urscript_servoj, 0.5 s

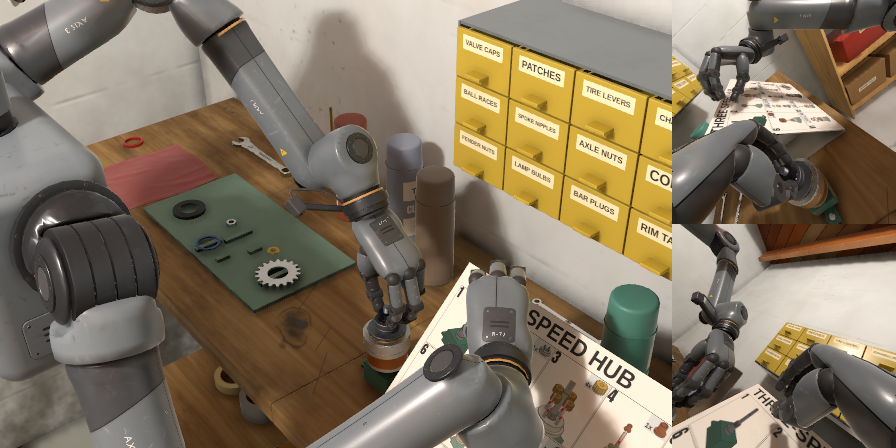R joints -10 22 41 120 109 -71 -56, 472 -358 1131, 62 55 -56, 40 39 83, 12, tips 17 32 124, 25 61 124, 6 61 124, -14 61 121. L joints 121 17 -130 95 34 15 79, 450 -196 1031, 0 -1 -100, 1 100 -1, 21, tips 16 -28 123, 25 -66 124, 6 -65 125, -13 -40 67. Torso joints 754. Base. Camera -139 -918 1780, 48 68 -54, 80 -60 -5
servoj([-0.1814, 0.3818, 0.7104, 2.0978, 1.9040, -1.2428, -0.9840]) # right
rq_move(222) # right
set_thumb([0.017, 0.032, 0.124]) # right
set_index([0.025, 0.061, 0.124]) # right
set_middle([0.006, 0.061, 0.124]) # right
set_ring([-0.014, 0.061, 0.121]) # right
servoj([2.1130, 0.2951, -2.2697, 1.6596, 0.6019, 0.2623, 1.3870]) # left
rq_move(200) # left
set_thumb([0.016, -0.028, 0.123]) # left
set_index([0.025, -0.066, 0.124]) # left
set_middle([0.006, -0.065, 0.125]) # left
set_ring([-0.013, -0.040, 0.067]) # left
set_torso([0.754])
set_base([0.000, 0.000, 0.0000])

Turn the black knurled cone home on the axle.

servoj([-0.1816, 0.3823, 0.7125, 2.0974, 1.9053, -1.2435, -0.9833]) # right
set_thumb([0.017, 0.032, 0.123]) # right
set_index([0.025, 0.061, 0.125]) # right
set_middle([0.006, 0.061, 0.125]) # right
servoj([2.0854, 0.2747, -2.0169, 1.9099, 0.9271, -0.7665, 2.0142]) # left
set_thumb([0.017, -0.028, 0.123]) # left
set_middle([0.006, -0.066, 0.125]) # left
set_base([0.000, 0.000, -0.0002])
